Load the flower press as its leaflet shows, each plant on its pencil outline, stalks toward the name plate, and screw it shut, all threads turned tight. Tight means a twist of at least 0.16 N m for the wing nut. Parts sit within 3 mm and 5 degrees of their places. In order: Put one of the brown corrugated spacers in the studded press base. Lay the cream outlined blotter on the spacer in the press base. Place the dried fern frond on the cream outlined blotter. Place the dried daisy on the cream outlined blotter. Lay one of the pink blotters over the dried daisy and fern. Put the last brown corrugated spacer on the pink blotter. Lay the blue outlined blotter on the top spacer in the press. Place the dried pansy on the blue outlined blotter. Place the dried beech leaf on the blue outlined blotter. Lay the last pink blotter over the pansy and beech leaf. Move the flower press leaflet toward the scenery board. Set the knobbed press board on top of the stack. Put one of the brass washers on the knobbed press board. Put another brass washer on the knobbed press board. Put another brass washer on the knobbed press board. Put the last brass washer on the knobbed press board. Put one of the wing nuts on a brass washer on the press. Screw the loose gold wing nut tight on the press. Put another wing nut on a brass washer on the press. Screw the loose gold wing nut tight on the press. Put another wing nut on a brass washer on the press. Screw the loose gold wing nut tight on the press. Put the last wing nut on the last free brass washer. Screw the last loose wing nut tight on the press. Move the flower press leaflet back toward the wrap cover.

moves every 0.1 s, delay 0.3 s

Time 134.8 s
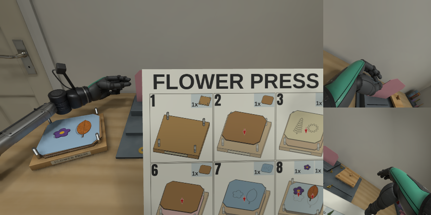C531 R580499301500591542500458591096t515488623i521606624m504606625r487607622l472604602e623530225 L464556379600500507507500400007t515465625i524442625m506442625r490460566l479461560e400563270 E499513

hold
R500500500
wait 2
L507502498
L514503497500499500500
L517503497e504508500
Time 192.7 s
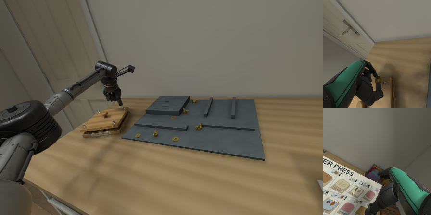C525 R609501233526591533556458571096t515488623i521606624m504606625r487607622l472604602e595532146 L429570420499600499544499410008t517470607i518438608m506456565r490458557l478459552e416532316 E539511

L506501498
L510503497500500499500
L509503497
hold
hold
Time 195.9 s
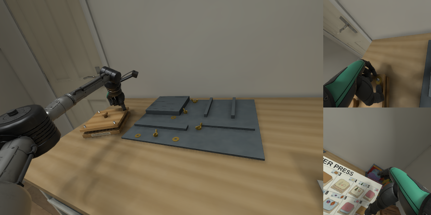C525 R609501233526591533556458571096t515488623i521606624m504606625r487607622l472604602e595532146 L432575418500600498545498411017t517476607i517431608m506457572r490460563l479460555e415533316 E539511

L500471500r500500502
L500478500l500500502
L500489500
hold
hold
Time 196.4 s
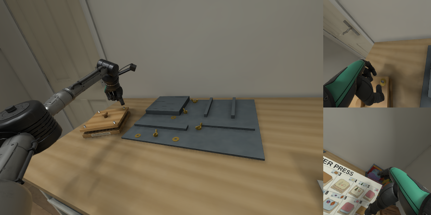C525 R609501233526591533556458571096t515488623i521606624m504606625r487607622l472604602e595532146 L432565419500600498545498411017t517476607i517431608m506457574r490460565l478461558e418530317 E539511

hold
hold
L509501489500501500500t500502499i500498499
L519502478500503500500
Re499500500 L530503467501504500500t500501500e474503487
L536503461501504500500
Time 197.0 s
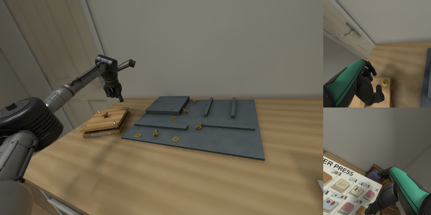C525 R609501233526591533556458571096t515488623i521606624m504606625r487607622l472604602e595532146 L433563417500600498544498410017t517476607i517430608m506457574r490460566l478461559e417530316 E539511

L540504456500505500500
L541504455499505500500
L541505455499505500500
L541505455499505500500
L541505455499505500500
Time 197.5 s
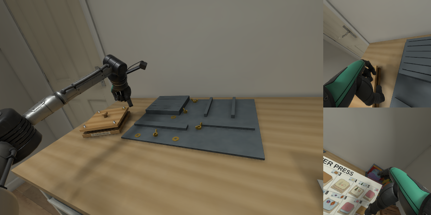C525 R609501233526591533556458571096t515488623i521606624m504606625r487607622l472604602e595532146 L450565398499600500537500407019t517477607i517429607m506457574r490460566l478461559e405533311 E539511

L541505455499505500500e500498500
L541505455499505500500e503496502
L541504455500505499500e507494503
Re502502503 L541506454499505500500e510494506
L541505455499505500500e515493508
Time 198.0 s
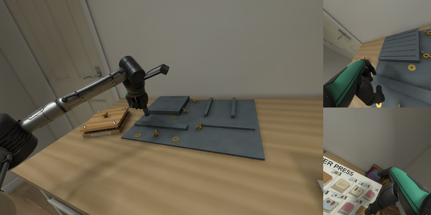C525 R610501233526591533556458571096t515488623i521606624m504606625r487607622l472604602e595532145 L470568377499600500530501404019t517477607i517429607m506457574r490460566l478461559e405534310 E539511

L539506459499505500500e517493509
L534507464500505500500e516493508
L522513476
L509519488
L502515497
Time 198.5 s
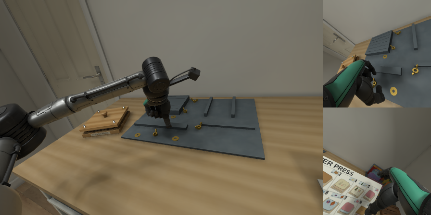C525 R609501233526591533556458571096t515488623i521606624m504606625r487607622l472604602e595532146 L489570355499600501522501402019t517477607i517429607m506457574r490460566l478461559e411530313 E539511

L501506500499500499500
L501500500
hold
hold
L498509500
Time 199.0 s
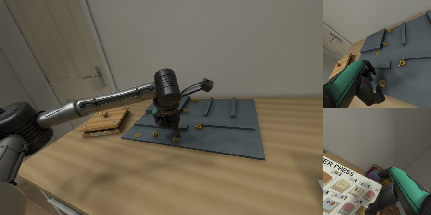C525 R609501233526591533556458571096t515488623i521606624m504606625r487607622l472604602e595532146 L492576353500600500521500402019t517477607i517429607m506457574r490460566l478461559e413531315 E539511

L497517499
L497520499
L498515499
L499512500
L500510500
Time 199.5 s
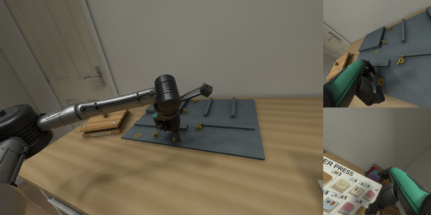C525 R609501233526591533556458571096t515488623i521606624m504606625r487607622l472604602e595532146 L491581352500600500521500402019t517477607i517429607m506457574r490460566l478461559e412532314 E539511

L500506500
hold
hold
Lt500497500i500502500
Lt500495500i500504500
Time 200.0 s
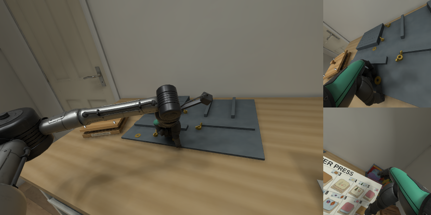C525 R609501233526591533556458571096t515488623i521606624m504606625r487607622l472604602e595532146 L491585352500600500521500402019t517477606i517429607m506457574r490460566l478461559e412534315 E539511

hold
Li500504501
Li500504501
Li500504500
Lt501498500i501505500
Lt501498500
Lt500497500i500504500
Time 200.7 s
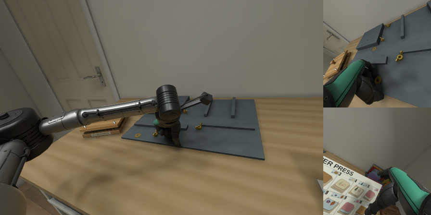C525 R609501233526591533556458571096t515488623i521606624m504606625r487607622l472604602e595532146 L491585353500600501521501402012t517472606i517434607m506457574r490460566l478461559e412534315 E539511

Lt500497500i500504500
Lt500499500i500500501
Lt500499499i500502499r500500499l501500500
Lt501497498i501503498m500500497r500500497l501500497
L500498500
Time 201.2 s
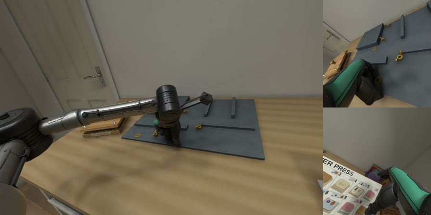C525 R609501233526591533556458571096t515488623i521606624m504606625r487607622l472604602e595532146 L491585352500600501521501402008t517470606i518437608m506457574r490460566l478461559e412534315 E539511

L500494500i501505499m500500497r500500497
L500488500t500497499m500500497r500500497l500500498
L500484499m500500497l500500498
L500482500m500500497r500500497l500499498
L500484500
L500490500m500500497r500499498l500499498e500495500
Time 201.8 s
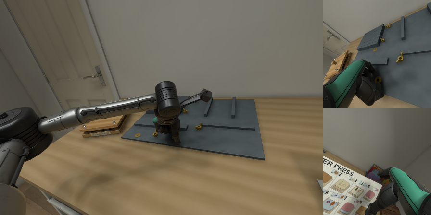C525 R609501233526591533556458571096t515488623i521606624m504606625r487607622l472604602e595532146 L491581352500600500521500402008t518470607i518437608m506457569r490460561l479460555e411533314 E539511

Le500496500
L500499500
Lm500499499r500499499
hold
hold
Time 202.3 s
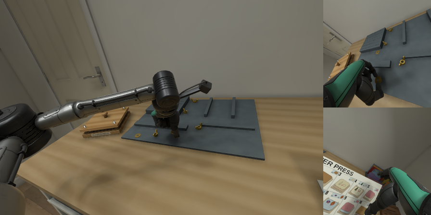C525 R609501233526591533556458571096t515488623i521606624m504606625r487607622l472604602e595532146 L491577352500600500521500402008t518470607i518437608m506456565r490459559l478459553e412531314 E539511

hold
L499500500
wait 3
L488497505500497500500
L475494511500493500500
L461491518500488500500
L454489522501486500500
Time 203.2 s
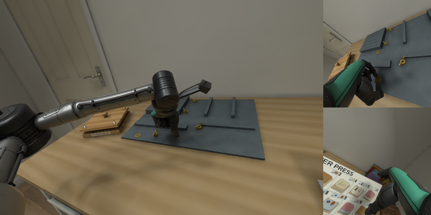C525 R609501233526591533556458571096t515488623i521606624m504606625r487607622l472604602e595532146 L490576353500600500522500402009t518470607i518437608m506456565r490459558l478459553e411531314 E539511

L449488524501485500500
L448488524501484500500
L448488524500484500500
L447488524500484500500
L447487525501484500500
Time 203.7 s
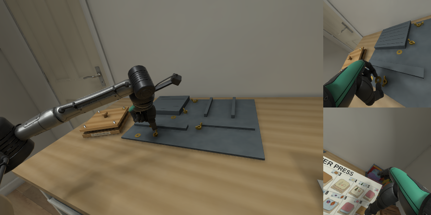C525 R609501233526591533556458571096t515488623i521606624m504606625r487607622l472604602e595532146 L467571363500600501544501410009t518470607i518437608m506456565r490459558l478459553e400536307 E539511

L448488524501484501500
L448488524501484501500
L449489524500484500500
L454494522501486500500
L462502518501488500500
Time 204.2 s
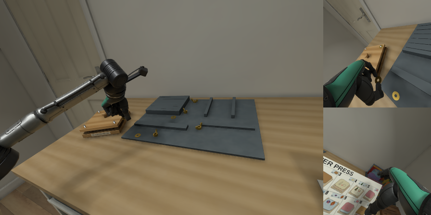C525 R609501233526591533556458571096t515488623i521606624m504606625r487607622l472604602e595532146 L441565376500600501567501426009t518470607i518437608m506456565r490459558l478459553e395539303 E539511

L477512511501493501500
L491518504
L499514500
hold
hold
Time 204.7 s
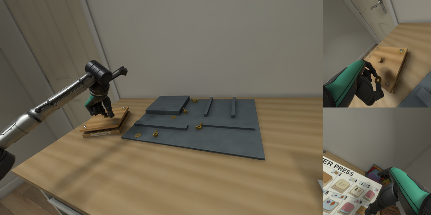C525 R609501233526591533556458571096t515488623i521606624m504606625r487607622l472604602e595532146 L425568383500600501578501438009t518470607i518437608m506456565r490459558l478459553e393540302 E539511

L500500500
L500500500
L502501500
L506503500
L509505500499499499500t499497498i501505497r499499499
L510505500
L508504500
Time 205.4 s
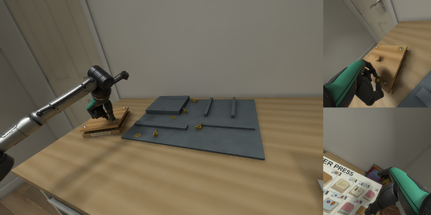C525 R609501233526591533556458571096t515488623i521606624m504606625r487607622l472604602e595532146 L426570383499600502578502437009t518470607i518437608m506456565r490459558l478459553e393540302 E539511

L504502500
hold
hold
L500500500
L500501500
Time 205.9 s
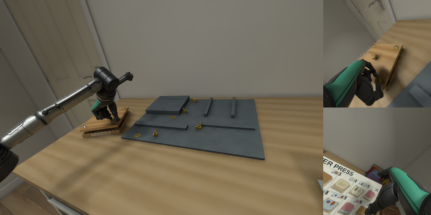C525 R609501233526591533556458571096t515488623i521606624m504606625r487607622l472604602e595532146 L429572383500600501579500438009t518470607i518437608m506456565r489458557l478459553e395539303 E539511

L499502500
L499502500
L499502500
L500502500
L500503500
L500503500
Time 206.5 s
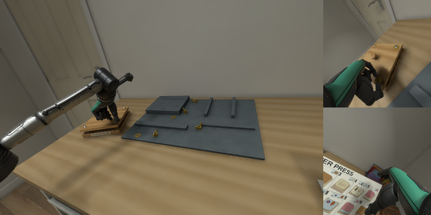C525 R609501233526591533556458571096t515488623i521606624m504606625r487607622l472604602e595532146 L429573383500600501579500438009t518470607i518437608m506456565r489458557l478459553e394540303 E539511

L500504500
L500504500
hold
hold
hold
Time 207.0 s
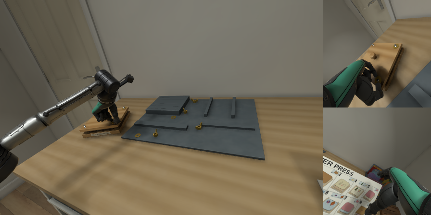C525 R609501233526591533556458571096t515488623i521606624m504606625r487607622l472604602e595532146 L429574383500600501579500438009t518470607i518437608m506456565r489458557l478459553e394540303 E539511

hold
Lt499498499i500503499
Lt500499500i500501500
Lt500501500i500499500
Lt500502500i500498500
Lt500503501i500497500
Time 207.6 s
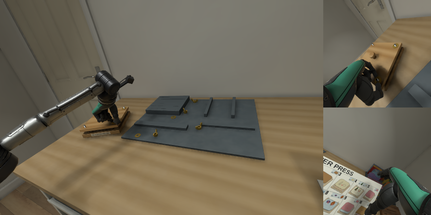C525 R609501233526591533556458571096t515488623i521606624m504606625r487607622l472604602e595532146 L429575383500600501579500438009t517470607i518437608m506456565r489458557l478459553e394540303 E539511

Lt500505500i499494500m500501504r500501502l500500502
Lm500500506r501503504
Lm500501507r500502507l501503503
Lm500500505l501502503
Lm500500504l501501503
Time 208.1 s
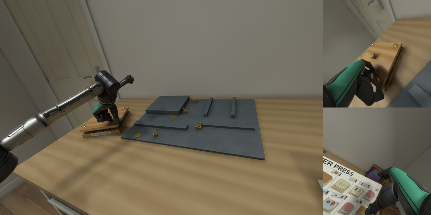C525 R609501233526591533556458571096t515488623i521606624m504606625r487607622l472604602e595532146 L429575383500600501579500438016t517475607i518432608m506456568r490459559l478459554e394540303 E539511

L500496499r500500502l500500502
L500485499r500500502l500500502
L500475499
L500472500l500500502
L500476500
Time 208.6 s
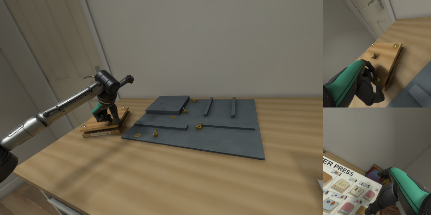C525 R609501233526591533556458571096t515488623i521606624m504606625r487607622l472604602e595532146 L429572383500600501579500438017t517476607i517431608m506456574r490460565l478461558e394540303 E539511

L500486500
hold
hold
L513501501500499500500t500501500i500499500
L527502503500497500500
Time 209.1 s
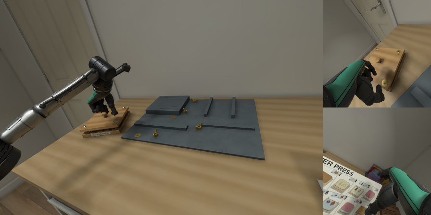C525 R609501233526591533556458571096t515488623i521606624m504606625r487607622l472604602e595532146 L429563383500600501579500438017t517476607i517431608m506456574r490460566l478461560e396538304 E539511

L543504505500496500500
L552505506500495500500
L557506506499495500500e540487524
L558505506499494500500
L558504506500494500500
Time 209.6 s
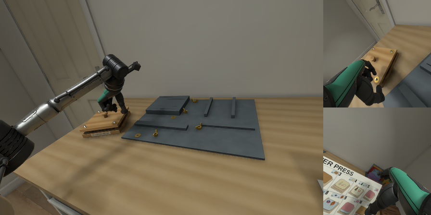C525 R609501233526591533556458571096t515488623i521606624m504606625r487607622l472604602e595532146 L444565385500600501582501442019t517477607i517430608m506456574r490460566l478461560e405535311 E539511

L559506505500494500500
L559506505500495500500
L558506506500495500500
L554507505500495500500e558496506
L547509505500495499500
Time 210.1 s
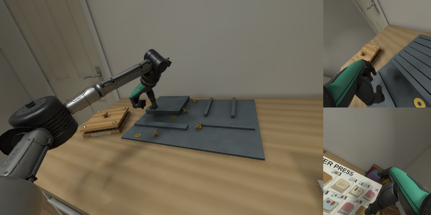C525 R609501233526591533556458571096t515488623i521606624m504606625r487607622l472604602e595532146 L473568388500600500587500451019t517477607i517430608m506456574r490460566l478461560e431531321 E539511

L530513503
L514518501
L502514500
hold
hold
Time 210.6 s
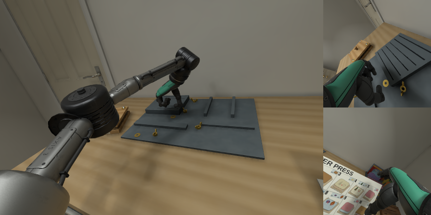C525 R609501233526591533556458571096t515488623i521606624m504606625r487607622l472604602e595532146 L492573390500600500590500456019t517477607i517430608m506456574r490460566l478461560e451531322 E539511

hold
hold
hold
L499509501
L499517501
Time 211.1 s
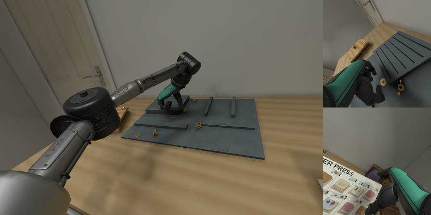C525 R609501233526591533556458571096t515488623i521606624m504606625r487607622l472604602e595532146 L492575390500600500590500456019t517477607i517430608m506456574r490460566l478461560e451532322 E539511

L499520501
L499516501
L499512500
L500510500
L500506500
hold
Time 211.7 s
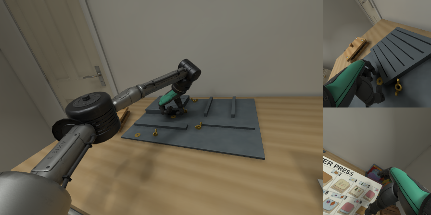C525 R609501233526591533556458571096t515488623i521606624m504606625r487607622l472604602e595532146 L492582390500600500590500456019t517477607i517430608m506456574r490460566l478461560e450536323 E539511

Li499499500
hold
hold
Lt500495500i500504501
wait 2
Li500505500
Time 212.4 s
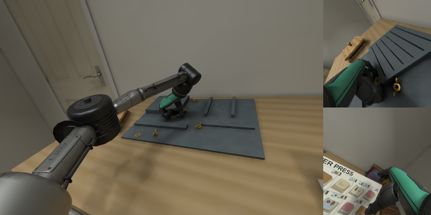C525 R609501233526591533556458571096t515488623i521606624m504606625r487607622l472604602e595532146 L492584390500600500590500456019t517476607i517429607m506456574r490460566l478461560e450537323 E539511

Lt500499500
Lt500499500i500505500
Lt500498500i500505501
Lt500497500
Li501505501
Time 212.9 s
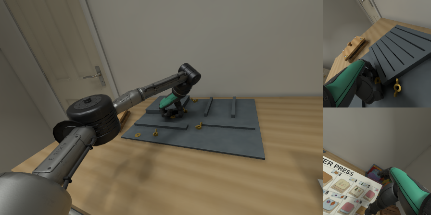C525 R609501233526591533556458571096t515488623i521606624m504606625r487607622l472604602e596532146 L492584390500600500590500456011t517471607i517434607m506456574r490460566l478461560e450537323 E539511

Lt500501500i500501500
Lt501499498i501503498m500500499r500499498l501499499
Lt501497498i501504498m500500497r500500497l501499497
L501500499i501504498
L501496499m500500497r500500497l501500497
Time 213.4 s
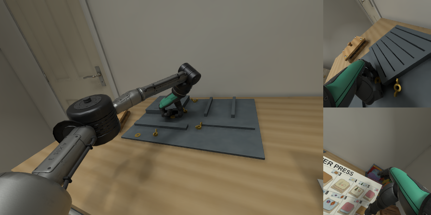C525 R609501233526591533556458571096t515488623i521606624m504606625r487607622l472604602e596532146 L492584390500600501590500456009t517470607i518437608m506456574r490460566l478461560e450537323 E539511

L501491500i500505499m500500497r500500497l500500498
L500485500m500500497l500500498
L500483500m500500497r500500497l500500498
L500483500
L500487500m500500497r500499498l501499498
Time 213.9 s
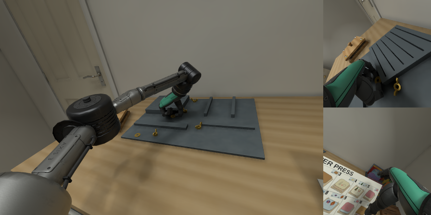C525 R609500233526591533556458571096t515488623i521606624m504606625r487607622l472604602e595532146 L492582390500600500590500456008t518470607i518437608m506456570r490460562l479460556e450535322 E539511

hold
hold
Lt499496498m500499499r500499498l500499499
hold
L500497499
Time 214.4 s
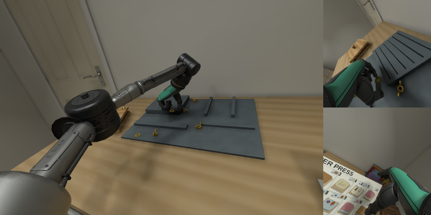C525 R609500233526591533556458571096t515488623i521606624m504606625r487607622l472604602e595532146 L492576390500600500590500456008t518470607i518437608m506456566r490459559l479459553e451533322 E539511

L500486499
L500475500e505486498
L500471500t500498499i501504498r500499500
L500475499i501503498m500501501r500500501l500501501
L499486499m500501502r500500502l500501502
